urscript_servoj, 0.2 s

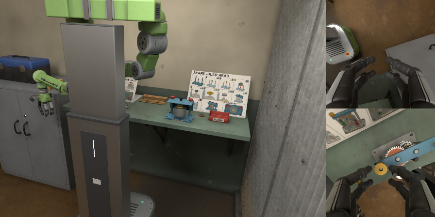R joints -56 28 41 38 129 136 -62, 386 264 141, 0 0 -100, -40 -92 0, 37, tips 18 -26 146, 18 26 146, -18 26 146, -18 -26 146. L joints 80 -15 44 72 136 125 -54, 146 571 -12, 0 0 -100, 34 94 0, 24, tips 19 20 146, 18 -20 147, -18 -20 147, -18 19 147. Torso joints 746. Base. Camera -987 -561 626, 89 25 -37, 28 -96 4
servoj([-0.9844, 0.4861, 0.7183, 0.6680, 2.2464, 2.3811, -1.0743]) # right
rq_move(180) # right
set_thumb([0.018, -0.026, 0.146]) # right
set_index([0.018, 0.026, 0.146]) # right
set_middle([-0.018, 0.026, 0.146]) # right
set_ring([-0.018, -0.026, 0.146]) # right
servoj([1.3997, -0.2545, 0.7613, 1.2505, 2.3751, 2.1874, -0.9491]) # left
rq_move(207) # left
set_thumb([0.019, 0.020, 0.146]) # left
set_index([0.018, -0.020, 0.147]) # left
set_middle([-0.018, -0.020, 0.147]) # left
set_ring([-0.018, 0.019, 0.147]) # left
set_torso([0.746])
set_base([0.000, 0.000, 0.0000])

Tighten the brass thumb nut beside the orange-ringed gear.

servoj([-0.9775, 0.4255, 0.8272, 0.6043, 2.2645, 2.3566, -1.5436]) # right
set_index([0.018, 0.027, 0.146]) # right
rq_move(208) # left
set_thumb([0.018, 0.020, 0.147]) # left
set_index([0.018, -0.020, 0.146]) # left
set_ring([-0.018, 0.020, 0.147]) # left
